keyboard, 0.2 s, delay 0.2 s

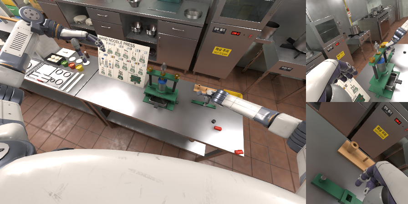R 365 692 438, 1 100 0, 32 0 95, 28, tips 15 17 124, 15 77 125, 6 43 74, -10 40 66, -21 39 60. L -290 362 500, 39 90 -21, -84 26 -47, 90, tips 15 6 124, 20 -99 125, 4 -99 125, -12 -99 121, -28 -99 105. Base. Head 9 58. Camera 1505, 0 85 53, 100 0 0

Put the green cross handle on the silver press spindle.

R> f5
